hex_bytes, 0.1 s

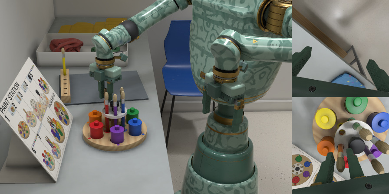R -137 688 1375, -1 100 -2, 83 0 -55, 25. L 216 571 1014, -1 100 0, 54 0 -84, 110. Base. Camera 843, 1 45 89, 100 -1 0

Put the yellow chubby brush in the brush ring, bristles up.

800800800800800800C58800800800800800800000800800800
